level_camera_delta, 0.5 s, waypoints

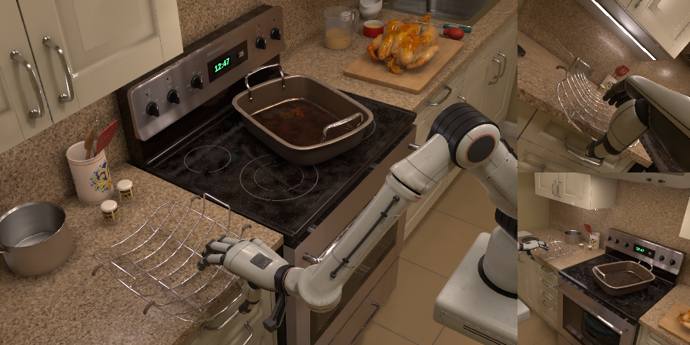R -136 1073 1013, -44 82 36, -64 -57 51, 117, tips 21 -3 176, 30 136 178, 6 136 178, -18 137 173, -39 137 151. Camera 1126, -3 59 80, 100 5 0

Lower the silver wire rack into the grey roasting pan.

R478507519500500500499t500500500i500499500m500500500r500500500l500500500
